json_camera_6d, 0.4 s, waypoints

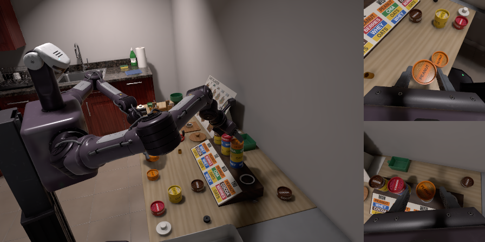R 223 62 990, 60 51 62, 51 36 -78, 71. L -141 164 1145, 46 88 -11, -77 34 -54, 55. Base. Camera 735, -7 -89 -45
{"right": {"position": [0.223, 0.062, 0.990], "rotation": [0.618, -0.785, 0.047, 0.513, 0.357, -0.780], "gripper": 0.071}, "left": {"position": [-0.141, 0.164, 1.145], "rotation": [0.437, -0.329, -0.837, -0.774, 0.337, -0.536], "gripper": 0.055}, "base": [0.000, 0.000, 0.000]}

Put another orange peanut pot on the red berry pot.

{"right": {"position": [0.139, 0.109, 0.966], "rotation": [0.528, -0.801, 0.284, 0.734, 0.262, -0.627], "gripper": 0.071}, "left": {"position": [-0.017, 0.097, 1.117], "rotation": [0.567, -0.403, -0.719, -0.590, 0.411, -0.695], "gripper": 0.049}, "base": [0.000, 0.000, 0.000]}
